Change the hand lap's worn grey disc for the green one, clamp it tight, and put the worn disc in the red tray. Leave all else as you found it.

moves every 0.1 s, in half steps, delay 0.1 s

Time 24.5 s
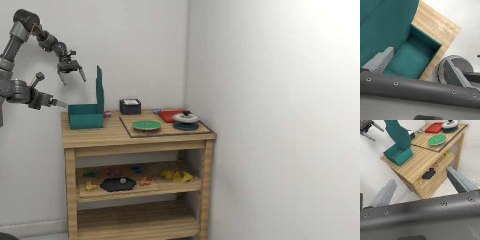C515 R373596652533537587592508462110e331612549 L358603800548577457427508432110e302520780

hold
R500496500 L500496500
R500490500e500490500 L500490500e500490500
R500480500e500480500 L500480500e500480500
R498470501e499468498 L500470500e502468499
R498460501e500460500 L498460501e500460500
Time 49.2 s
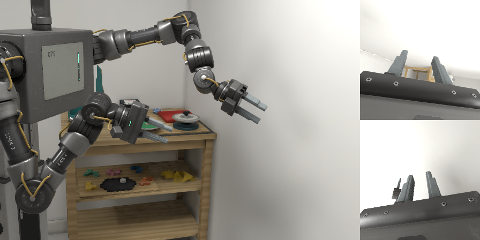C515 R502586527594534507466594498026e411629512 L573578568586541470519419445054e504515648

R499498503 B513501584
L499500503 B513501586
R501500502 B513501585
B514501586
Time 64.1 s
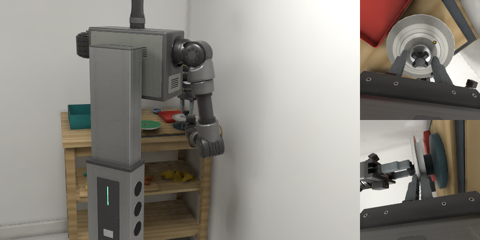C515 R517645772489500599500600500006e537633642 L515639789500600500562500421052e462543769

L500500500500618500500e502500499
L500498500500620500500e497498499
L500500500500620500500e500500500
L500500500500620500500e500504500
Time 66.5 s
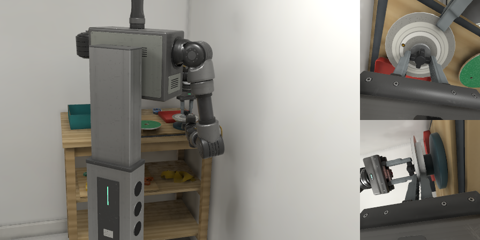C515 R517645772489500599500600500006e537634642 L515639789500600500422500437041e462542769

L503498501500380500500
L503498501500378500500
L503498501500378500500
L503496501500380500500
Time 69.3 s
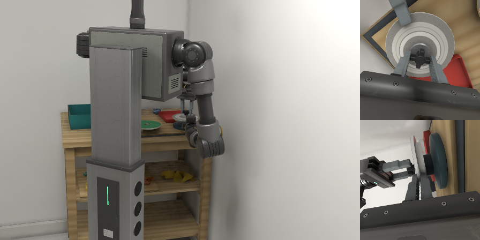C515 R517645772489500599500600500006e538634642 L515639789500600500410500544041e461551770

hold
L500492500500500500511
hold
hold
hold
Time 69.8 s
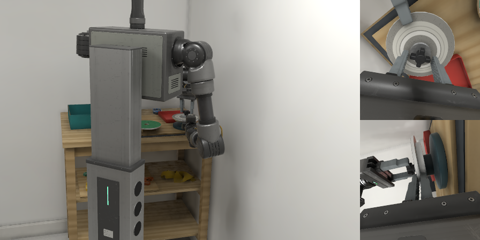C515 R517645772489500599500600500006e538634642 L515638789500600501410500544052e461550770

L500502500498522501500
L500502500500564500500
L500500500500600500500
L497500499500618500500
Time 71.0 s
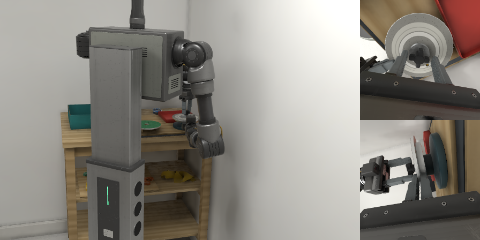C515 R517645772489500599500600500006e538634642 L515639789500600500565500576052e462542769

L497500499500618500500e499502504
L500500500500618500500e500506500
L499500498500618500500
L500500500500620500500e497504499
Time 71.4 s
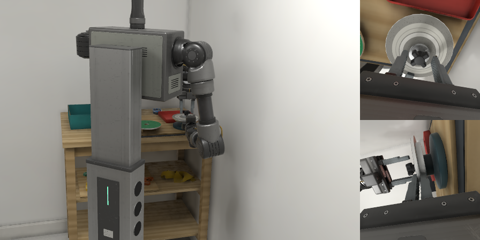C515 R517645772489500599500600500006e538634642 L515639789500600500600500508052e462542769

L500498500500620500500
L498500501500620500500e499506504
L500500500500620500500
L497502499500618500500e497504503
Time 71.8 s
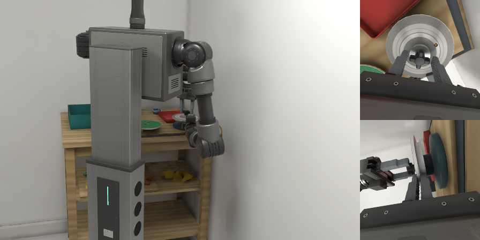C515 R517645772489500599500600500006e538634642 L515639789500600501576501435052e462542769

L500500500500618500500e500500500
L500500500498618501500e500506500
Re500500500 L500500500498620501500e500502500
L499500498500620500500e498502501
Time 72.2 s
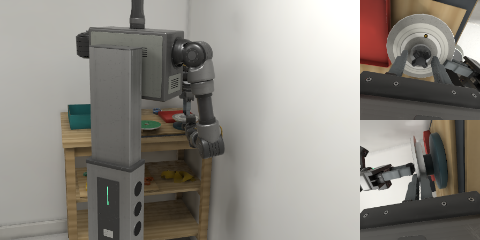C515 R517645772489500599500600500006e538636642 L515639789500600500508500400052e462543769

L500498500499620498500e496496501
L499502498499620498500e497502503
L500500500500620500500e502498499
L500498500500618500500
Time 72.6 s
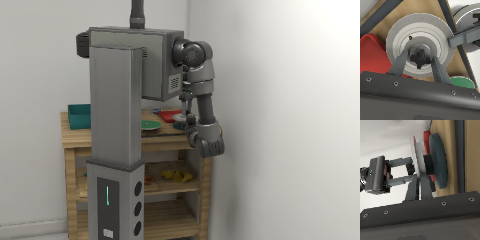C515 R517645772489500599500600500006e537634642 L515639789500600500435500424052e462542769

L500500500500596500500
L500498500500554500500
hold
L499500498
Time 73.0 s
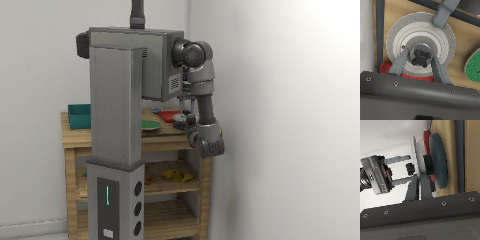C515 R517645772489500599500600500006e538634642 L515639789500600500405500468052e463540768

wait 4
L499500498
hold
hold
hold
L499498498500500500460
L499498498500500500460
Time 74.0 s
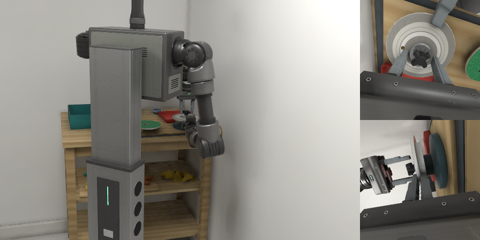C515 R517645772489500599500600500006e538634642 L515639789500600500405500467052e463540769

L500498500500500500460
L498500501500500500462
hold
hold
L500500500500476500500
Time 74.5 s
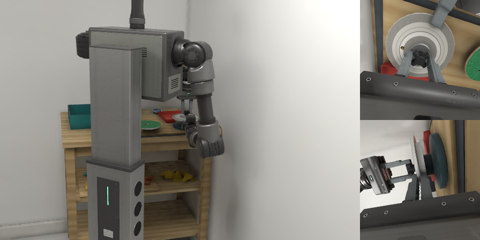C515 R517645772489500599500600500006e538634642 L515639788500600500405500468032e462540769

L500500500500436500500
L500500500500400500500
L500498500500384500500
L500498500500380500500
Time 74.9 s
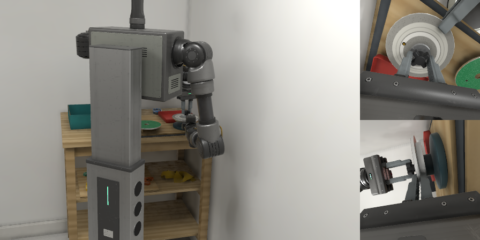C515 R517645772489500599500600500006e538634642 L515639788500600500428500430032e461543769

L500498500500380500500
L500498500500380500500
L500498500500382500500
L500498500500380500500e500514500
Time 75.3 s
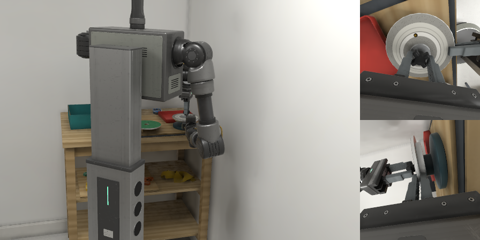C515 R517645772489500599500600500006e538634642 L515639788500600500499500400032e461548770

L500498500500380500500e500502500
L500498500500380500500e502496499
L500498500500380500500e502496499
L500498500500382500500e503498501
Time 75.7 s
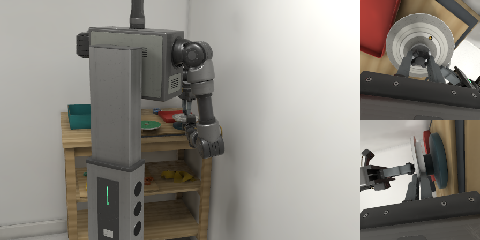C515 R517645772489500599500600500006e538633642 L515639788500600500570500429032e461549770

L500496500500380500500e501500502
L500496500500380500500e501500502
L500496500500380500500e500498500
L500496500500380500500e502498499
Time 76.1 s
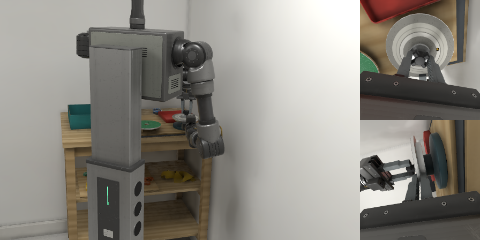C515 R517645772489500599500600500006e538634642 L515639788500600500600500499032e460549770

L500496500500382500500e502498499
L500496500498380501500e504500499
L500496500498380501500e504498499
L500496500500380500500e500498500
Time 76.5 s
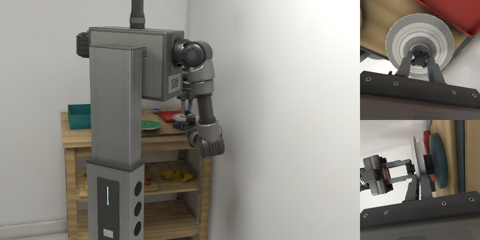C515 R517645772489500599500600500006e538634642 L515639788500600500572500570032e461549770

L500496500500380500500e503498501
L500494500500380500500e500496500
L500494500500380500500e500496500
L500494500500380500500e500496500
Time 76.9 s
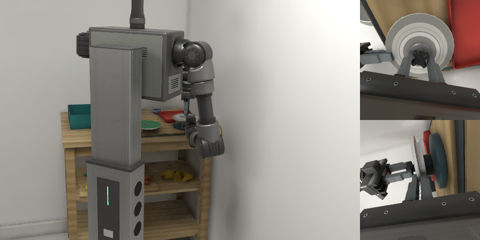C515 R517645772489500599500600500006e538634642 L515639788500600500501500600032e461549770

L500494500500380500500e500494500
L500494500500380500500e497496499
L500494500500382500500e497498499
L500494500500404500500
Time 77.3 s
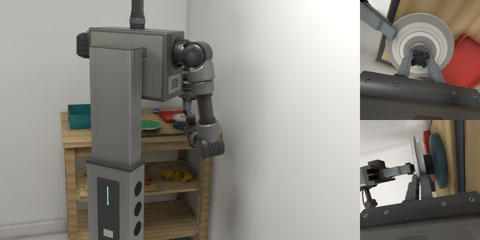C515 R517645772489500599500600500006e538634642 L515639788500600500430500571032e461549770

L500494500500446500500
hold
hold
hold
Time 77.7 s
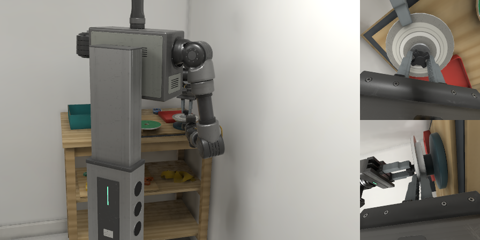C515 R517645772489500599500600500006e538634642 L515639788500600500410500544032e461549770

L500494500500500500520
hold
hold
hold
hold
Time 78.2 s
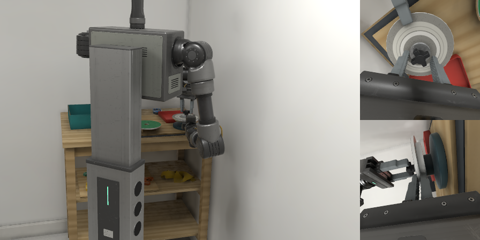C515 R517645772489500599500600500006e538634642 L515638789500600500410500544052e461549770

hold
L500500500500524500500
L500500500499566498500
L499500498499600498500
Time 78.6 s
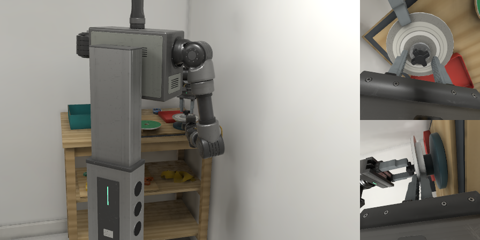C515 R517645772489500599500600500006e538634642 L515638789500600500419500559052e461548770

L497500499500616500500e500474500
L499500498500618500500
L500500500500620500500
L500500500500618500500
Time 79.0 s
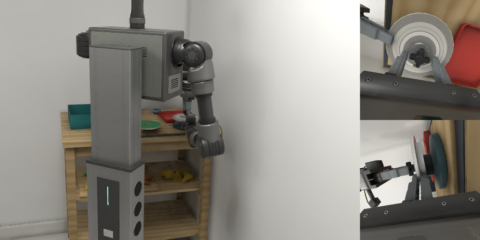C515 R517645772489500599500600500006e538634642 L515638789500600500482500598052e461544770

L500500500500620500500e505490496
L500498500500620500500
L498500501500618500500e499500498
L498498501502620499500e496498501
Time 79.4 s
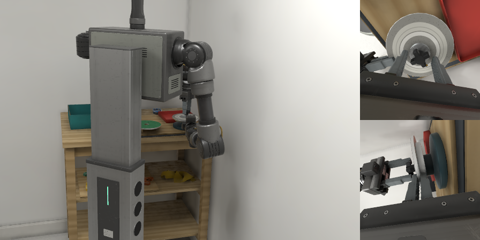C515 R517645772489500599500600500006e538634642 L515638789500600500558500582052e462541769

L499502498500618500500e500502500
Re500500500 L499500498500618500500e500500500
L499500498500620500500e500502500
L501496502499620498500
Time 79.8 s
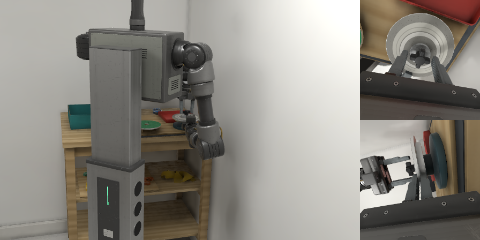C515 R517645772489500599500600500006e538634642 L515638789500600500598500517052e462542769

L500504500500620500500e501504497
L500500500500618500500e501502497
L499500498500620500500e501504502
L500498500499618498500e497498503
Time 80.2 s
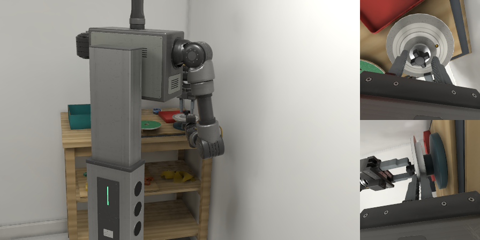C515 R517645772489500599500600500006e538634642 L515638789500600500582500443052e462542769

L500502500499620498500e496502501
L500500500500620500500e499502498
Re500502500 L500500500500620500500e500500500
L499498498500618500500e500500500
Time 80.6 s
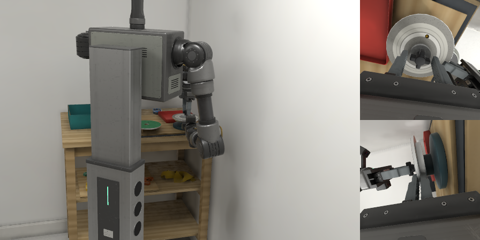C515 R517645772489500599500600500006e538635642 L515639789500600500517500401052e462542769

L498498501500618500500e497498499
L497502499500618500500e500502500
L500500500499620498500e496500501
L502500499499620498500
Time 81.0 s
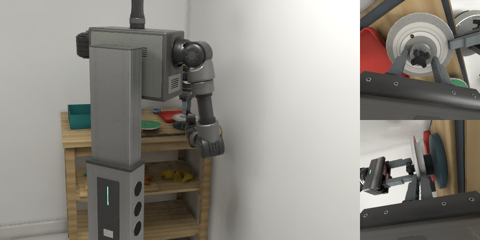C515 R517645772489500599500600500006e538634642 L515638789500600500443500418052e462542769

L500500500500620500500
L499500498500596500500
L500498500500554500500
hold
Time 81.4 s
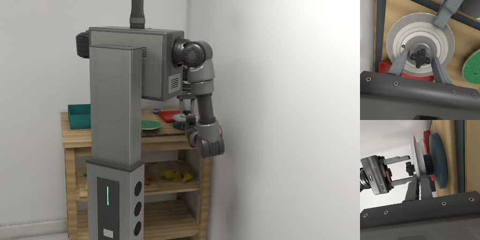C515 R517645772489500599500600500006e538634642 L515639789500600500406500467052e463539768

hold
hold
L500500500500500500460
L499500498500500500460
L499500498500500500460
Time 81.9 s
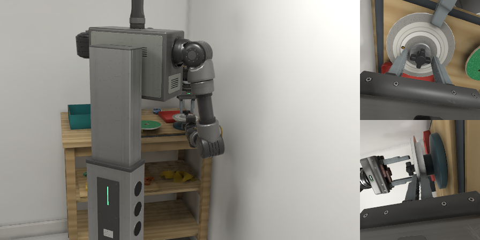C515 R517645772489500599500600500006e538634642 L515639789500600500405500468045e463539768

L497498499500500500460
L500498500500500500490
L500498500500500500490
L500498500500492500490
L500498500502456499500
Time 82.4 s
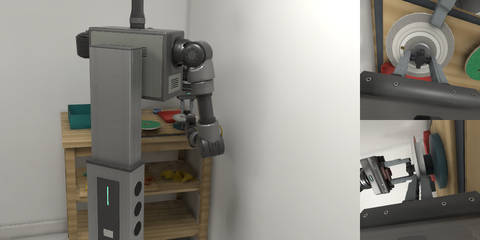C515 R517645772489500599500600500006e538634642 L515639789500600500405500468041e463539768

L500498500502414499500
L500498500500388500500
L500498500500382500500
L500498500500382500500
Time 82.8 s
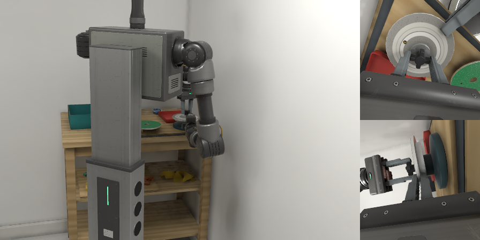C515 R517645772489500599500600500006e538634642 L515639789500600500436500423041e461543769

L500498500500380500500
L500496500500380500500
L500496500500380500500
L500496500501380502500e501514496
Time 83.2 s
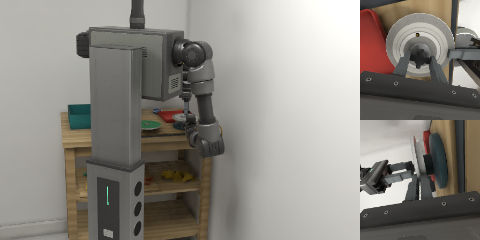C515 R517645772489500599500600500006e538634642 L515639788500600500509500400041e460548770

L500496500501380502500e503504495
L500496500500380500500e502498499
L500496500500382500500e502496499
L501496502500382500500e504498499
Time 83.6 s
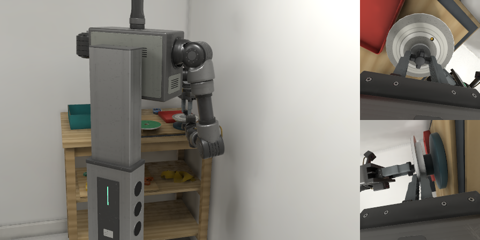C515 R517645772489500599500600500006e538633642 L515639788500600500577500436041e460548770

L501496502498382501500e506498498
L501496502498380501500e501498497
L500494500498380501500e504496501
L500494500498380501500
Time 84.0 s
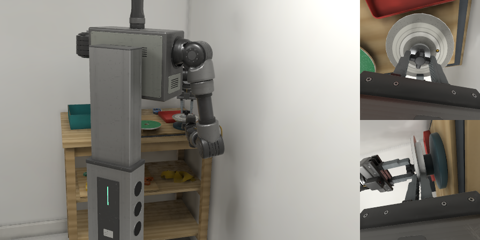C515 R517645772489500599500600500006e538634642 L515639788500600500600500509041e460548770

L500494500498380501500e499498498
L500494500498380501500e501494497
L500494500498382501500e501492497
L500494500498380501500e499496498
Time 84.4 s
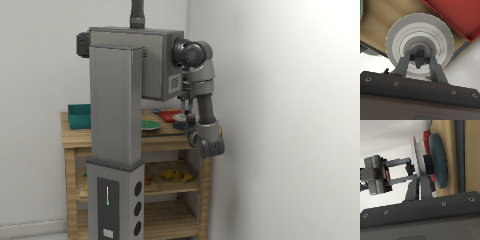C515 R517645772489500599500600500006e538634642 L515639788500600500564500577041e461549770

L500494500498380501500e499496498
L500494500500380500500e497494499
L500494500500380500500e502494499
L500492500500382500500e497494499
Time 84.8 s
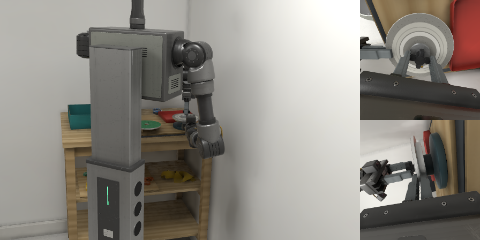C515 R517645772489500599500600500006e538634642 L515639788500600500491500600041e461548770

L500492500500382500500e500496500
L500492500500380500500e500498500
L500492500500386500500e497502499
L500492500499424498500
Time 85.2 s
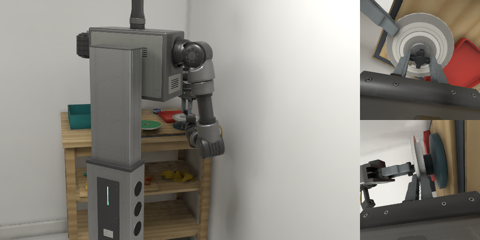C515 R517645772489500599500600500006e538634642 L515638789500600500423500564041e461549770

L500492500499466498500
hold
hold
L500492500500500500511
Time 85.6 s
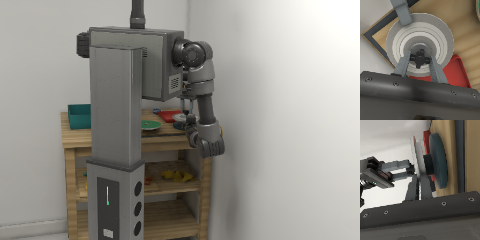C515 R517645772489500599500600500006e538634642 L515638789500600500410500544041e460549770

hold
hold
hold
L499502498499508498500
